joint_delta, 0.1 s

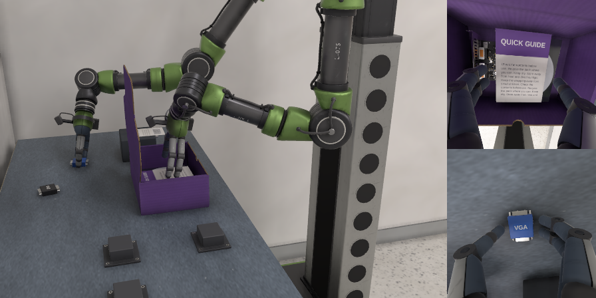R joints 9 28 61 41 -83 79, 675 -243 23, 19 -2 -98, -10 -100 0, 57, tips 0 -37 146, 12 37 147, -12 37 147. L joints -22 -7 116 36 -80 110, 436 17 83, 22 -6 -97, 0 -100 6, 109, tips 0 63 146, 12 -63 147, -12 -62 146. Torso joints 610. Base. Camera 624 1244 594, -25 -90 -36, -96 27 0

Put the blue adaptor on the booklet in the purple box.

R500500494501506494491t500505500i500495500m500495500 L513493592465427516502t500501500i500500500m500497500
